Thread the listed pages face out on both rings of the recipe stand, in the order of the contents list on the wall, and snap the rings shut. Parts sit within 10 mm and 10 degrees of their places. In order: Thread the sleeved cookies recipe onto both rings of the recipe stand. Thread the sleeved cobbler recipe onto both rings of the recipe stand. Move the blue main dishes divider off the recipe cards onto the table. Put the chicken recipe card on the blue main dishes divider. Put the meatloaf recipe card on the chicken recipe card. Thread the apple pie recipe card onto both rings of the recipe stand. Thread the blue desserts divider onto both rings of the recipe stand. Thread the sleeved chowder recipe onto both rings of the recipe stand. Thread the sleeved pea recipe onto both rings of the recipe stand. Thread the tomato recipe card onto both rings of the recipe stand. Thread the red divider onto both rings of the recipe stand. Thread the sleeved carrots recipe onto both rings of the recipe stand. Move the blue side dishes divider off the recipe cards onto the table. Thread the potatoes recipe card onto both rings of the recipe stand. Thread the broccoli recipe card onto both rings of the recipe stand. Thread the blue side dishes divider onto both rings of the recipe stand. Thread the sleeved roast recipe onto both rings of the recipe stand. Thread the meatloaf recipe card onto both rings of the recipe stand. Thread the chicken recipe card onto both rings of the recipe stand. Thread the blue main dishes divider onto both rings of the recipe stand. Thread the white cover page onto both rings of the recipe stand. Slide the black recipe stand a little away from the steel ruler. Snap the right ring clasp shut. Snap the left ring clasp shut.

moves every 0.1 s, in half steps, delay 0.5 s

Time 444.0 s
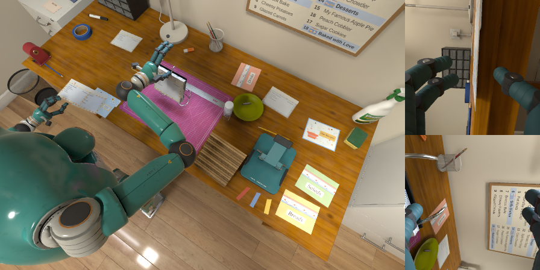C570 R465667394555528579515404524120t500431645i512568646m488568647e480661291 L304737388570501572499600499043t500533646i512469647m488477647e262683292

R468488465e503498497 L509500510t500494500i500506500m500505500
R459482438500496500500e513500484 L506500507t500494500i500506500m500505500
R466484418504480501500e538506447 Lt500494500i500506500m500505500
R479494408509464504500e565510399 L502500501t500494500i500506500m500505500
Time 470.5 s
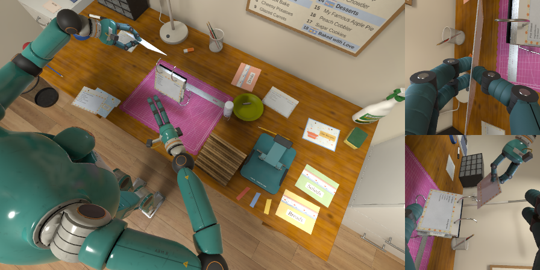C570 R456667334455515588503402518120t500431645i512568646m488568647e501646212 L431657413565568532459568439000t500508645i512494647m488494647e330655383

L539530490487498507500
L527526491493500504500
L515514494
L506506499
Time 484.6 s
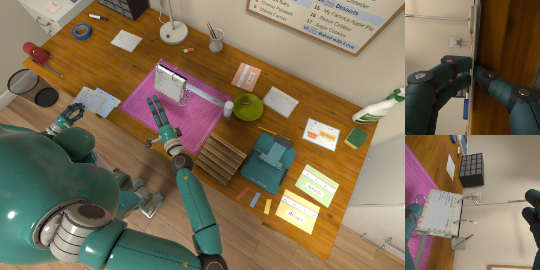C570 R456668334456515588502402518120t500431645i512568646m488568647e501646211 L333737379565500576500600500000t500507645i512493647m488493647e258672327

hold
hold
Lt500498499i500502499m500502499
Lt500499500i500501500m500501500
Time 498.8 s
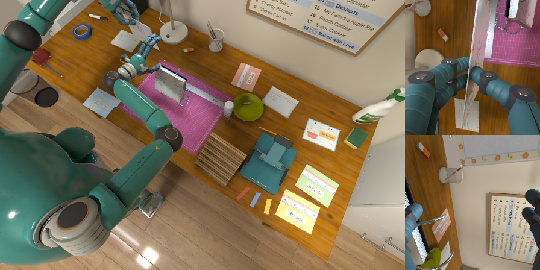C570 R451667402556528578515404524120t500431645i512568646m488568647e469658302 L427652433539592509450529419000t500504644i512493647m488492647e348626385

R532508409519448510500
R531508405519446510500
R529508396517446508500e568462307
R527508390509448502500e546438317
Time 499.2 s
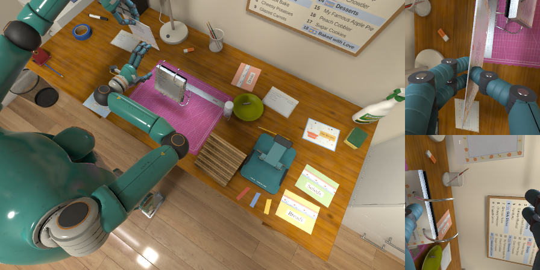C570 R444664387546527585513404523120t500431645i512568646m488568647e477660295 L426652432539592509450529419000t500504644i512493647m488492647e349626385

R525510388501448498500e525426331
R523508397497450497500
R520510408495454497500
R517506431495464497500
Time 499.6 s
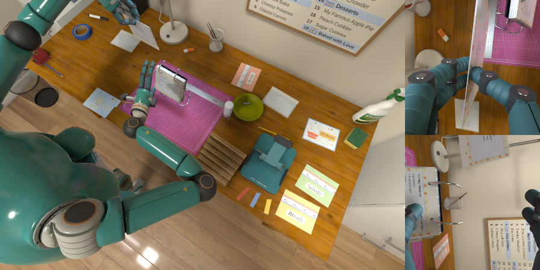C570 R450665368510516598512402515120t500431645i512568646m488568647e499660260 L427652432539592509450529419000t500504644i512493647m488492647e349626385

R514504457498478499500
R508502482500490500500
R503502495502496501500
R500500502
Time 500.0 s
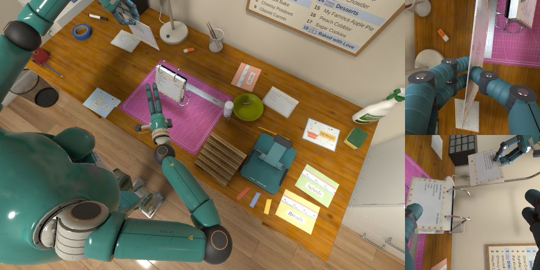C570 R454666345473513595507401516120t500431645i512568646m488568647e504646224 L427652432539592509450529419000t500504644i512493647m488492647e349626385

R500500502500500500500
hold
hold
L512500491502498500500
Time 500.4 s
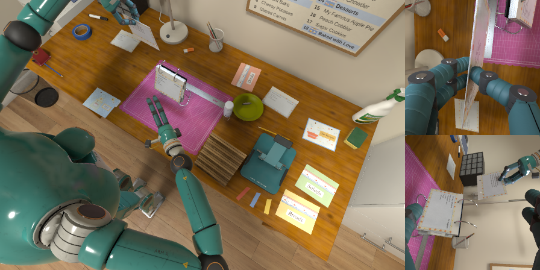C570 R456668334456516588502402519120t500431645i512568646m488568647e501645211 L427652432539592509450529419000t500504644i512493647m488492647e348626385

L526500481504494499500
L543502466506492500500
L555502455509490502500
L562500451509488502500
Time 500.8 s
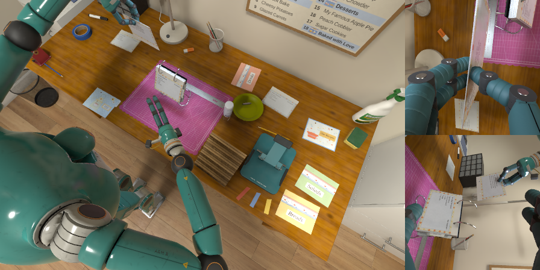C570 R456667334455515588502402518120t500431645i512568646m488568647e501645211 L427652432539592509450529419000t500504644i512493647m488492647e349626385

L565500448510486499500i500514493m500512495
L565502448510486499500
L565502448510488499500e545492482
L565502448510488499500e548488479
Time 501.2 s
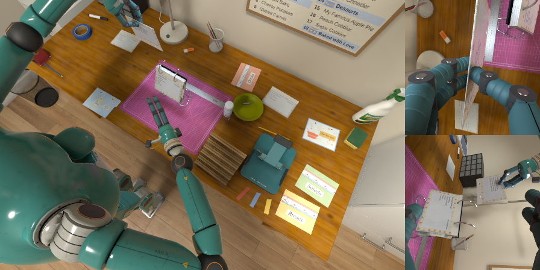C570 R456667334456515588502402518120t500431645i512568646m488568647e501645211 L432652429539591513453531418000t500504644i512493647m488492647e350627385

L565500446508488500500
L558506446504492501500
L551504448504496501500
L537504458
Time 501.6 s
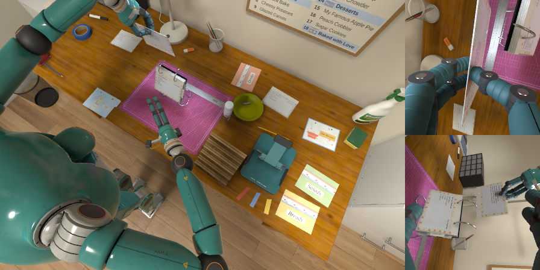C570 R456667334456515588502402518120t500431645i512568646m488568647e501645211 L445652418537590523461537416000t500504644i512493647m488492647e358628382

L522502472
L509502487
hold
L500500500
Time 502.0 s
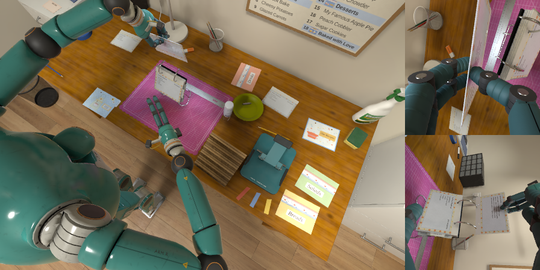C570 R456668334456515588502402518120t500431645i512568646m488568647e501646211 L459653406534589531467542415000t500504644i512493647m488492647e369626377

hold
hold
L498498499498502500500
L495498495494502501500
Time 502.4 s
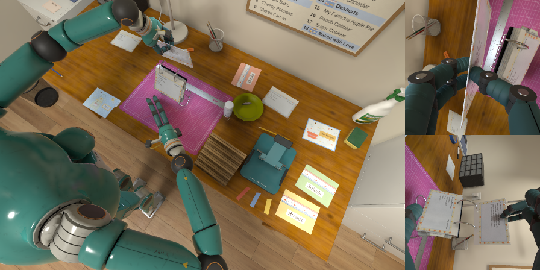C570 R456667334456515588502402518120t500431645i512568646m488568647e501645211 L464653400534588532468543416000t500504644i512493647m488492647e374626374

L492496494492502502500
L492496494492502502500
L492496494494502501500
L495498495494502501500
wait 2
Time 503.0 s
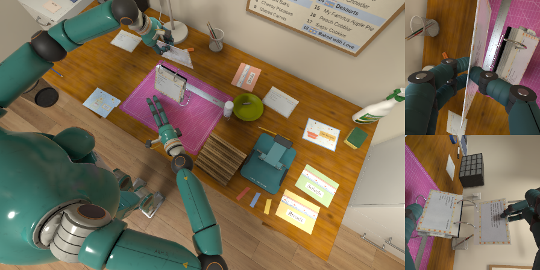C570 R456667334456515588502402518120t500431645i512568646m488568647e501645211 L464653399534589530467541415000t500504644i512493647m488492647e374626374

L500500500
hold
L495500497
L481502484
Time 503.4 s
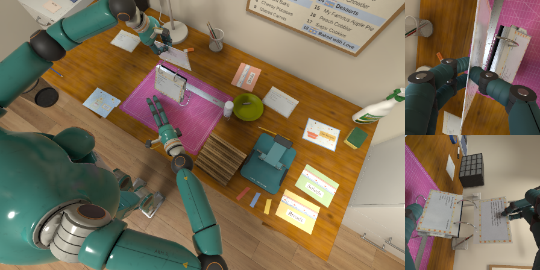C570 R456667334456515588502402518120t500431645i512568646m488568647e501645211 L462653398533591525465537414000t500504644i512493647m488492647e373625374

L466504472500502500500
L462508473499506496500
L470510479499510494500
L484508487499508496500i500509496m500512494
Li500510495
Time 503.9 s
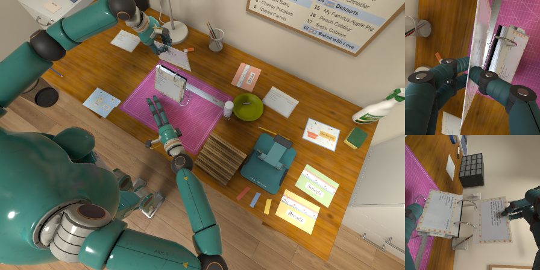C570 R456667334456515588502402518120t500431645i512568646m488568647e501645211 L462653397533591525465536414000t500504644i512493647m488492647e373626374

hold
hold
hold
hold
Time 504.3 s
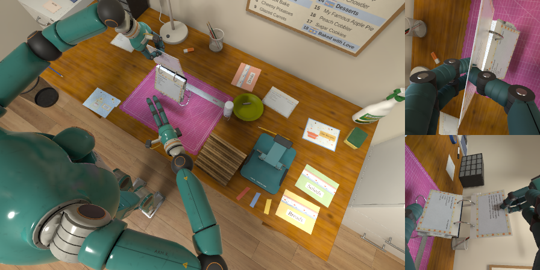C570 R456667334456515588502402518120t500431645i512568646m488568647e501645211 L455654392536590523462537415000t500501642i512496645m488494647e365631379

L490508486513502495500
L480516470526504487500
L474522463530504482500e449532519
L475524465530504482500
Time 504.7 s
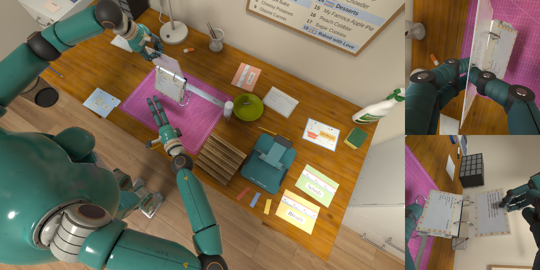C570 R456667334456515588502402518120t500431645i512568646m488568647e501645211 L455654392537590523461537416000t500501643i512496646m488495646e364631379

L476528465533504483500
L481526468531504484500
L489518480518502491500
hold
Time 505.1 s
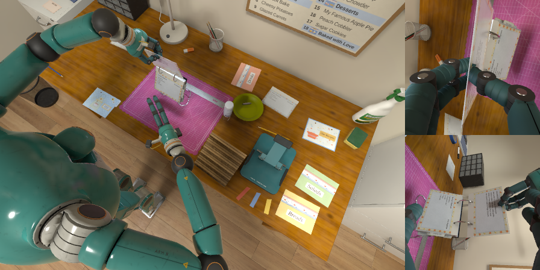C570 R456667334456515588502402518120t500431645i512568646m488568647e501645211 L453656389541586531462547420000t500501642i512496646m488495646e360635381

L500500498500500500500
hold
hold
hold
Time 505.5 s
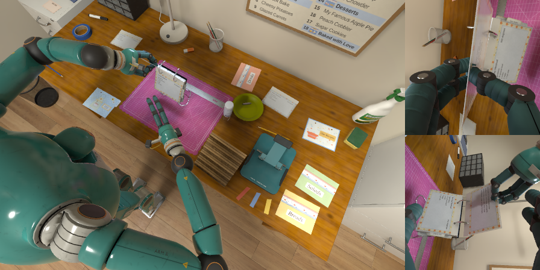C570 R456667334456515588502402518120t500431645i512568646m488568647e501645211 L448661382553570548468569435000t500501643i512496646m488495646e352641383

L494510493509500494500t500491495i500510495
L488524485516500490500t500498498i500503497m500504497
L482536480523500486500t500512502i500491500m500491500
R500500500 L479542476526498481500t500521503i500482501m500483501
L482548478527498478500t500521503i500482502m500483501
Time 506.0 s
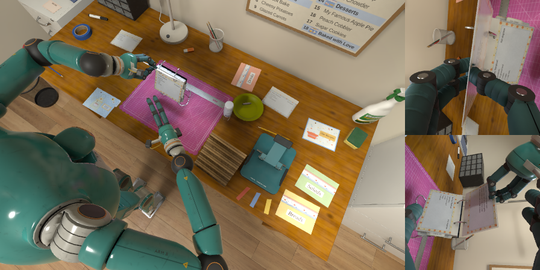C570 R456667334456515588502402518120t500431645i512568646m488568647e501645211 L447662381554568550469571437000t500501643i512496646m488495646e351642383

L485548481529500478500i500488501e478550487
L488550485531500477500t500505500m500495500e480548485
L489554490531500477500e480554480
L493562498532500479500e482558478
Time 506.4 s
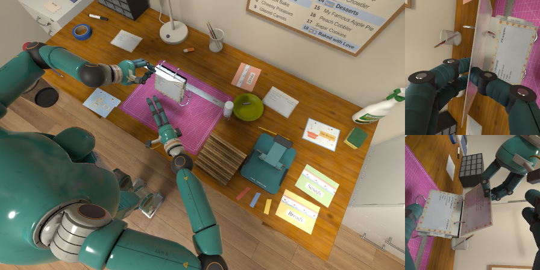C570 R456667334456515588502402518120t500431645i512568646m488568647e501645211 L445666379558559556474579445000t500504643i512494645m488493646e348647383

L497566505530500482500e488554476
L502568508528500487500e494544477
L507568511523500492500e500536477
L507568511520500499500e505532478
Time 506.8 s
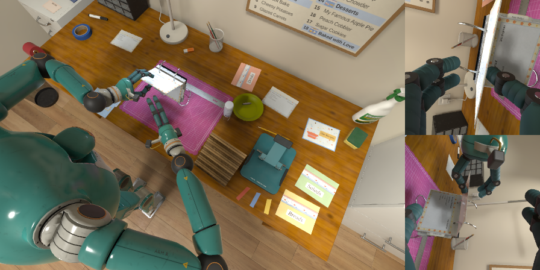C570 R456667334456515588502402518120t500431645i512568646m488568647e501645211 L442675375566535567488592463029t500524646i512477647m488477647e344658380

L506568509517502502500e507528480
L504562507513502503500e508524482
L501556506509500502500e506522482
L488546495504500501500e498522484
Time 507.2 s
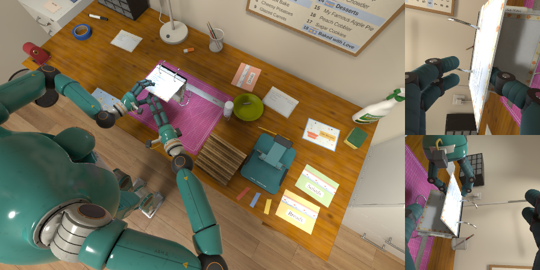C570 R456668334456515588502402518120t500431645i512568646m488568647e501645211 L441689375568511572501599484030t500524645i512477647m488477647e341670375

L472534480502500501500e485520489
L454514466e472514495
L445498456e467510498
L451492463e471506499
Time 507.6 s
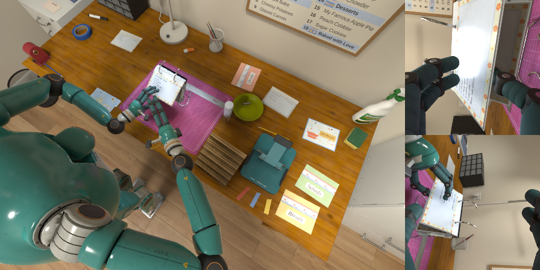C570 R456667334456515588502402518120t500431645i512568646m488568647e501645211 L443703377569501572501600498030t500524645i512477647m488477647e342676371

L469496475
L485498489
L495498497
hold
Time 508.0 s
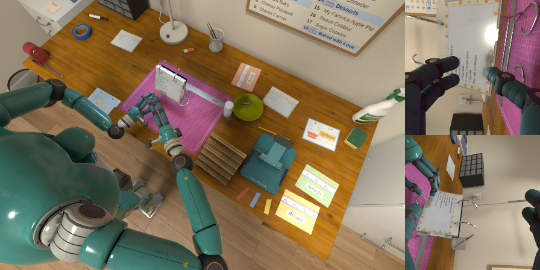C570 R456668334456515588502402518120t500431645i512568646m488568647e501646211 L437710373569500572500600500030t500524645i512477647m488477647e339680368

hold
R498500515500508500500 L490502501497498503500t500505500i500496500m500496500
R497498536500520500500 L480504501491496506500t500513500i500488500m500487500
R495494561504532501500 L469506506485492512500t500520500i500480500m500480500
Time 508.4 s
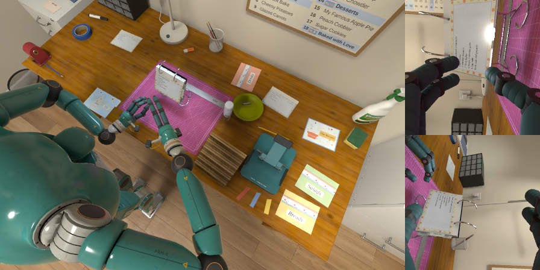C570 R456667334456515588502402518120t500431645i512568646m488568647e501646211 L430709368569500572500600500030t500524645i512477647m488477647e335681368

R496494582509544504500 L463506508478486518500t500525500i500475500m500475500
R494496599509552504500 L464504505475480523500t500527500i500473500m500473500e491496504
R494496605504554501500 L470502504473478523500t500527500i500476500m500476500e505498503
R490494606495554497500 L475500500469478523500t500523500i500476499m500476499e508500500
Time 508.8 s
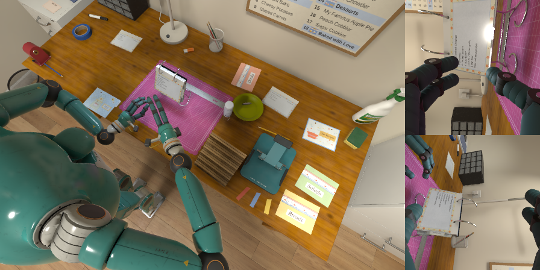C570 R456668336459515590503402518120t500431645i512568646m488568647e502645212 L428710367568502573498600498034t500526645i512475647m488475647e334681368

R487494602484554496500 L475502498466478521500t500515499e508502498
R486492597478552493500 L473500499466480519500t500506499
R487494592475552492500 L470502497464482520500
R489496594478552493500 L466502496461484518500
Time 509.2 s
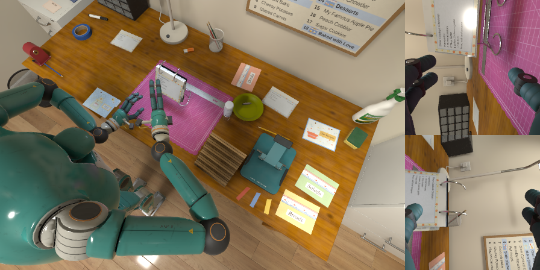C570 R456666354490509599510401510120t500431645i512568646m488568647e504652232 L420711369558523578486597481094t500556646i512446647m488446648e330680369

R495498594482548494500e402486633 L462506495460486514500
R512506586489534497500e428480589 L457508494458490513500
R525514574496518499500e459486548 L453508494458494513500
R522516554 L445512494457498511500
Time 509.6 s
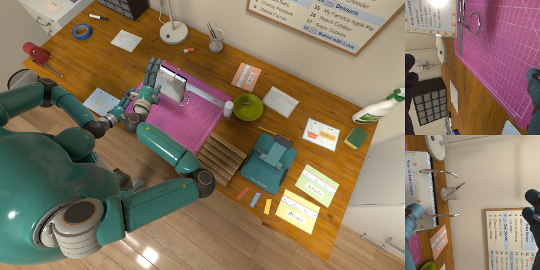C570 R454665376528520594512402517120t500431645i512568646m488568647e496661268 L414712369540551576476586455126t500575646i512426646m488426646e331680369

R508508533500502500500 L434514494456504507500
R500500516 L421518498459510502500e385460503
R497500503 L407522501465516499500
R494496485 L403526508480522495500
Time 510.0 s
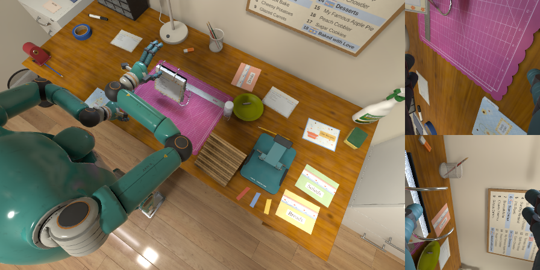C570 R455666394555528579514404524120t500431645i512568646m488568647e478658295 L405714368527576560473565429126t500575645i512426646m488426646e327680369

R490492468 L403530517496526493500
R479484443502496500500 L414528526516526492500
R468482426502490501500e530508472 L422526534530524490500
R480490412505476505500e558510438 L429526537537518492500
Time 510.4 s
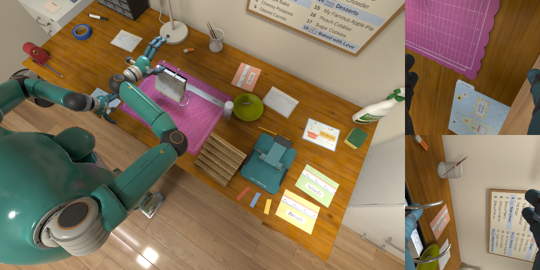C570 R457667400556528578515404524120t500431645i512568646m488568647e474657299 L390718366525591533466540415126t500575645i512426646m488426646e309676370

R499498407510460506500e587510395 L431526538536514497500
R514504410517452508500e598506359 L436534531521508503500
R519508414519448510500 L440544522506504509500
R521508412519448510500 L456548513498500509500
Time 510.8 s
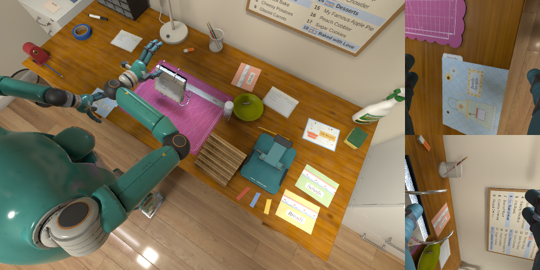C570 R453665392554528580514404524120t500431645i512568646m488568647e476659297 L371724371535589530453544423126t500575645i512426646m488426646e280661364

R519510406518446508500 L471550507495498505500
R517510398511446503500 L486540502497500503500
R514508393502444500500 L496528499
R512508396497446497500 L500514500
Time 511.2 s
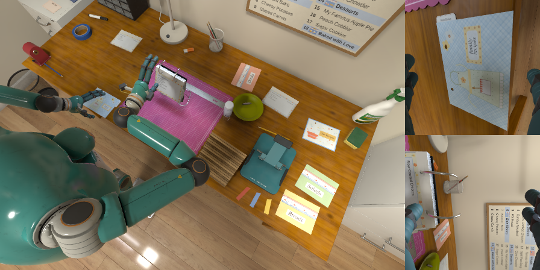C570 R452664373528522594512403519120t500431645i512568646m488568647e491660276 L356730379539581543447558438126t500575645i512426646m488426646e266652356

R512510410495450495500
R510508435495462497500 L500502500
R508504459498476500500
R506502482502488501500
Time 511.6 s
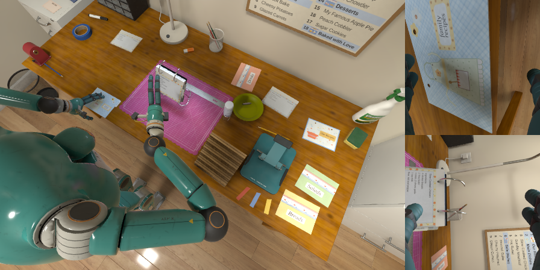C570 R455666353489512599510401513120t500431645i512568646m488568647e503655239 L351740380536584541445555437126t500575645i512426646m488426646e265653354

R503500495
hold
hold
L500514502
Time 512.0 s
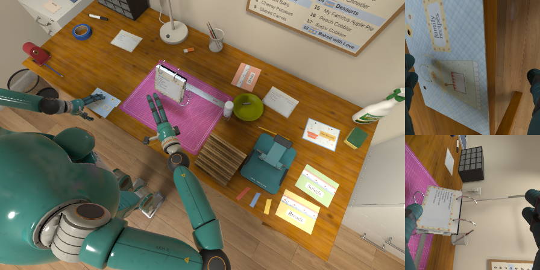C570 R456667336459516590503402519120t500431645i512568646m488568647e502644214 L351741380536584541445555437126t500575645i512426646m488426646e265654353

L501526504
L500524502
R500500500 L500514498
L494506491
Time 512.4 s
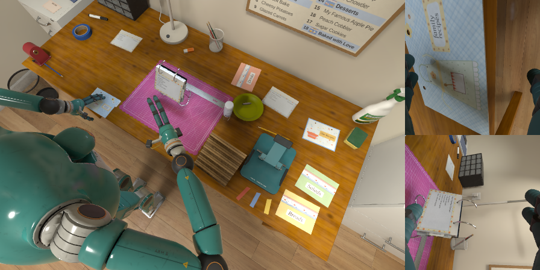C570 R456667334456515588502402518120t500431645i512568646m488568647e501646211 L351741380536584541445555437126t500575645i512426646m488426646e265654353

L489504482
L483502473i500502501m500503501
L480502470i500503501
L480502470i500504502m500504502e487488491
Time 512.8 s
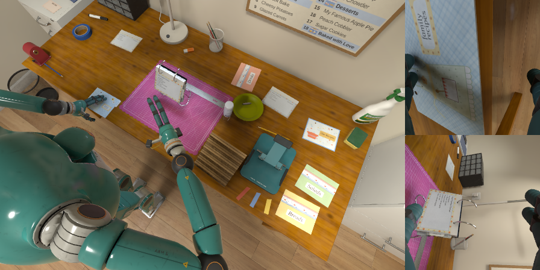C570 R456668334456515588502402518120t500431645i512568646m488568647e501646211 L351745380536584541445555437126t500575645i512425646m488425646e266657353

L482500472498498500500e490490492
L487498481i500504502m500505502
L494492491i500505502m500505502
L498474499m500505502
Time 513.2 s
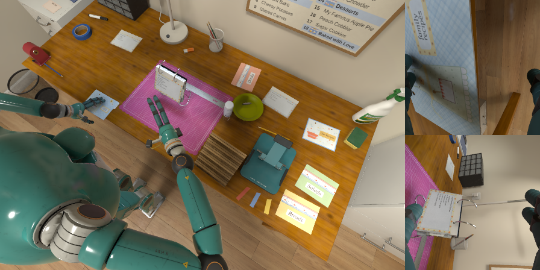C570 R456668334456515588502402518120t500431645i512568646m488568647e501646211 L348745376536583541445555437126t500575645i512424646m488424645e264657350

L500458500i500502500
L500468500i500499499m500499499
L500488500i500498499m500498499
hold
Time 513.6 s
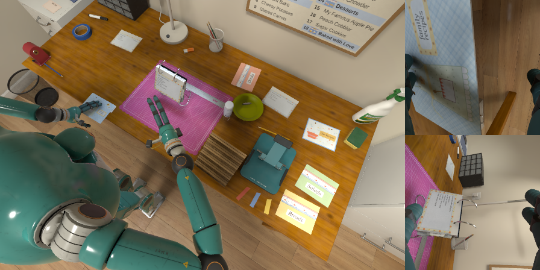C570 R456668334456515588502402518120t500431645i512568646m488568647e501646211 L345745372536584541445555437126t500575645i512425646m488425646e261656348

hold
L500496498t500494500i500505500m500505500
L497494497503502497500m500505500
L494490493505502497500t500495500i500504500m500504500
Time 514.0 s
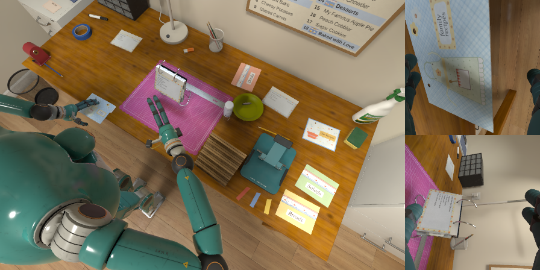C570 R456667334456515588502402518120t500431645i512568646m488568647e501646211 L345739371536584541445554437126t500575645i512428647m488428647e261650349

L493486487507500494500t500496500i500504500m500504500
L490484486508500492500i500504500m500504500
L488484486512502489500t500497500i500504500m500504500
L488488486515502486500t500497500i500504500m500504500
L489492488516502483500t500497500i500504500m500504500
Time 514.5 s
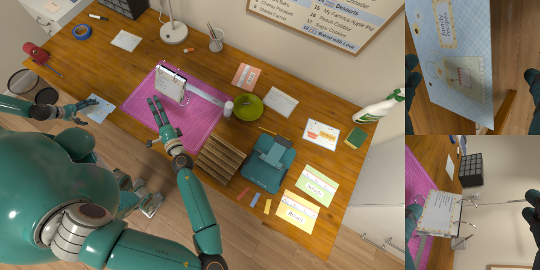C570 R456668334456515588502402518120t500431645i512568646m488568647e501646211 L345738371537583542445555437122t500570646i512431647m488431647e260649349

L489494488518504483500t500497500i500504500m500504500
L489494490518504483500t500497500i500504500m500504500e479510450
L489494490518502481500t500497500i500504500m500504500
L491494490518502481500t500497500i500504500m500504500
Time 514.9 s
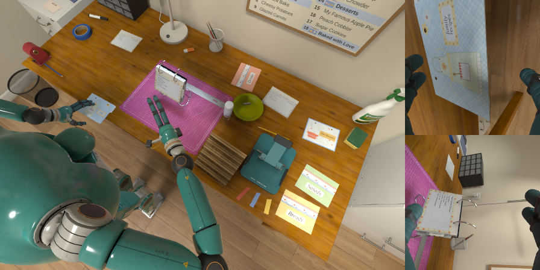C570 R456668334456515588502402518120t500431645i512568646m488568647e501646211 L343734369542578546448562441113t500566646i512436647m488436647e256647345

L489496490518502483500t500497500i500504500m500504500
L490494492520504482500t500497500i500504500m500504500
L490496492520504482500t500497500i500504500m500504500e491522434
L490498492518502483500t500497500i500504500m500504500e496522445
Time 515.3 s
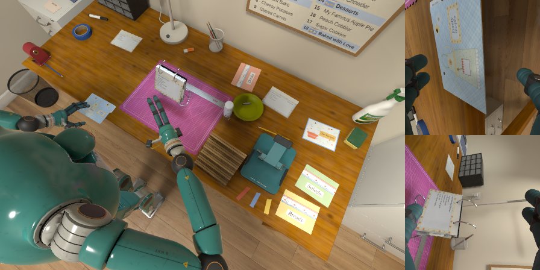C570 R456668334456515588502402518120t500431645i512568646m488568647e501646211 L341733366552566554455575451104t500562646i512441647m488441647e251648334

L492498492518502483500t500496500i500504500m500504500
L494498493518502483500t500496500i500504500m500504500
R500504500498500500500 L494506493518504483500t500496500i500504500m500504500
L495506497518504483500t500497500i500504500m500504500
